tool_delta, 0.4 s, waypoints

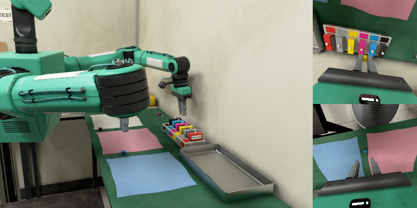R -111 317 891, 0 100 0, -34 0 94, 34. L 124 319 1102, 12 99 4, -33 1 94, 15. Base. Camera 428, 1 25 97, 100 -2 0

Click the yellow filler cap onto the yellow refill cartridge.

R500500500500500501500 L507446516501499500493 B500500500
